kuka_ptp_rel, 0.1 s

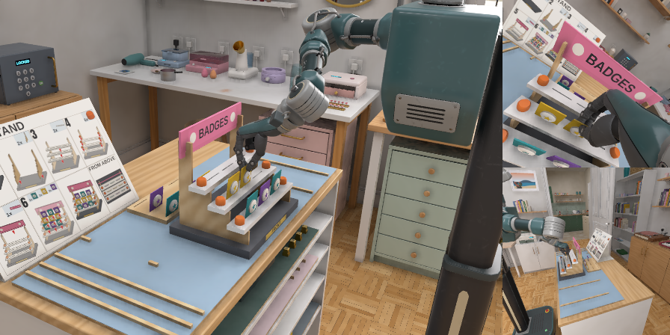R joints 85 28 -117 131 23 -89 119, 424 1 166, 15 4 -99, 99 -4 15, 0, tips 14 40 124, 24 52 125, 6 53 125, -10 43 56, -22 42 51. Torso joints 810. Base. Camera -57 938 624, 41 -82 -40, -89 -46 4

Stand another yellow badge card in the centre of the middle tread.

PTP_REL {A1 0.05, A2 -0.46, A3 0.21, A4 0.05, A5 0.02, A6 -0.60, A7 0.08}
